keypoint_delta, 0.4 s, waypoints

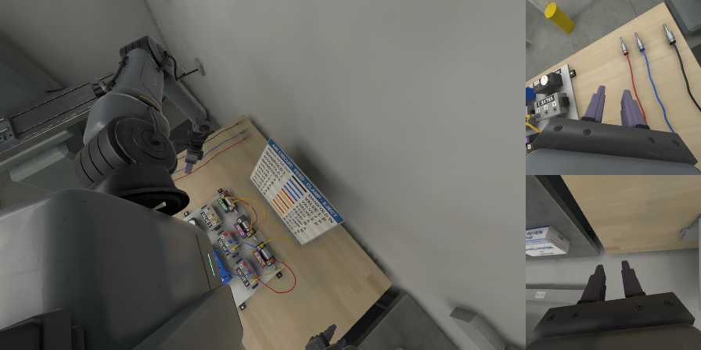R 233 749 -260, 63 73 26, -53 16 83, 31. L -365 860 368, -41 80 -45, -15 43 89, 31. Base. Head 68 69. Camera 965, 0 93 36, 100 0 0

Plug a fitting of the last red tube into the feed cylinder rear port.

R500500500 L467533497445464502482496506 B500500500 E500500
